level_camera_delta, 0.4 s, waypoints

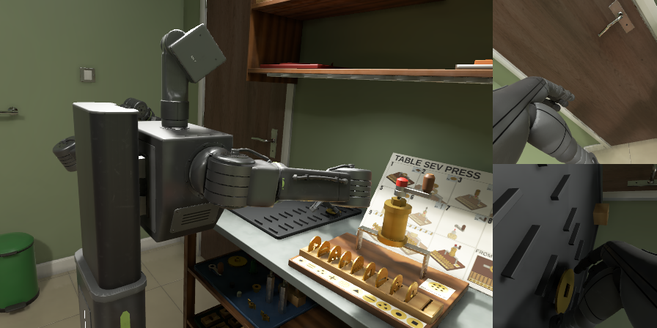R 350 443 1150, 67 71 21, -29 -1 96, 41, tips 13 3 105, 13 76 106, 6 36 63, -8 34 56, -18 33 51. L -338 252 1402, 16 94 30, -44 34 -83, 81, tips 13 10 103, 18 -89 104, 3 -90 105, -11 -90 102, -24 -88 86. Base. Camera 1304, 1 24 97, 100 -6 0

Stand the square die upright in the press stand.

R500504500500500500494t500504500i500496500m500500500r499500500l500501499 L500500500 B500500500
